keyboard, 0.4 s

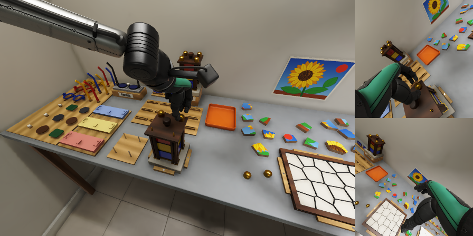R 410 43 188, 0 100 1, 16 -1 99, 96, tips 15 -12 123, 21 106 124, 4 106 125, -13 107 122, -28 104 102. L 3 268 312, 0 100 0, -44 0 -90, 25, tips 15 -27 124, 24 -67 125, 6 -67 125, -10 -40 66, -22 -39 60. Base. Head 9 33. Camera 460, -2 68 73, 100 3 0

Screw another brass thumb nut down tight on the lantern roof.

L> q49
